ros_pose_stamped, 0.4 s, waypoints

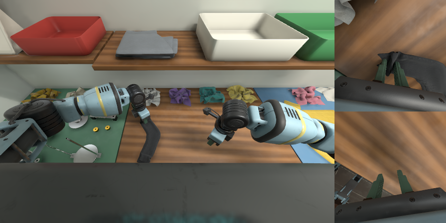R 353 -209 865, 0 1 -100, 77 -64 0, 36. L 499 136 795, -3 -3 -100, -81 -59 4, 19. Base. Head 0 54. Camera 156 0 1362, 58 0 -81, 0 -100 0
right_pose: {position: {x: 0.3528, y: -0.2090, z: 0.8654}, orientation: {x: -0.906, y: -0.424, z: -0.002, w: 0.003}}
right_gripper: {position: 0.0358}
left_pose: {position: {x: 0.4989, y: 0.1363, z: 0.7954}, orientation: {x: 0.890, y: -0.455, z: -0.009, w: 0.019}}
left_gripper: {position: 0.0193}
base: {forward: 0.0000, left: 0.0000, turn_left: 0.000}
head: {pan: 0.002, tilt: 0.949}

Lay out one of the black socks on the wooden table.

right_pose: {position: {x: 0.3537, y: -0.2082, z: 0.8654}, orientation: {x: -0.906, y: -0.424, z: -0.002, w: 0.003}}
left_pose: {position: {x: 0.4929, y: 0.1323, z: 0.7914}, orientation: {x: 0.890, y: -0.456, z: -0.012, w: 0.022}}
left_gripper: {position: 0.0069}
base: {forward: 0.0000, left: 0.0004, turn_left: 0.000}
head: {pan: 0.001, tilt: 0.948}
